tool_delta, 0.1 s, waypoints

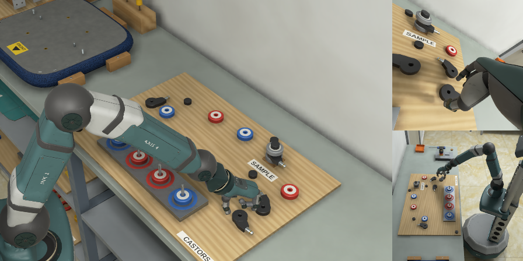R 116 1210 1069, -1 100 7, 99 0 16, 35, tips 15 12 124, 16 81 125, 6 44 74. Base. Camera 1264, 0 66 75, 100 0 0

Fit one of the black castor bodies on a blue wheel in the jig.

R500499505500500500499t500500500i500500500m500500500 B500500500
